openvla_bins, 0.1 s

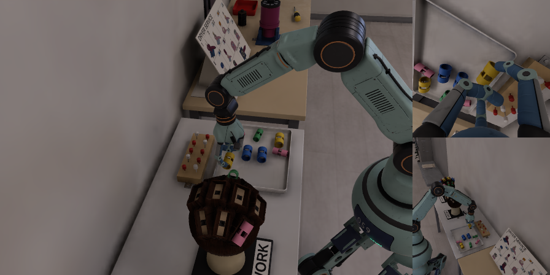R 85 62 1188, 17 76 62, -95 -4 31, 51, tips 0 29 102, 31 19 147, -31 17 146. Base. Camera 867, -5 -75 -65

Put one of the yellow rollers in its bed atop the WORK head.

131 121 113 129 126 131 64 128 128 128 128 128 128 128 128 128 128 128 128
